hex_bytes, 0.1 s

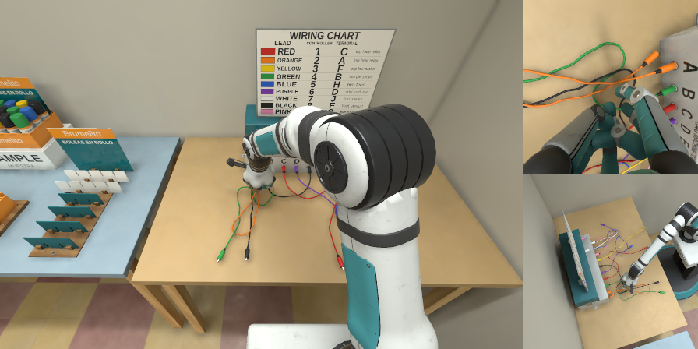R -7 648 579, 0 97 24, 95 -8 29, 25, tips 0 24 107, 24 -8 151, 15 21 151, 5 -10 125, 23 9 79. Base. Head 0 45. Camera 1557, 0 71 71, 100 0 0

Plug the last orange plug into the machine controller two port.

800800800800800800CDB8008008007D980D7E17EA7DD7E3800800800800800800800800800800800
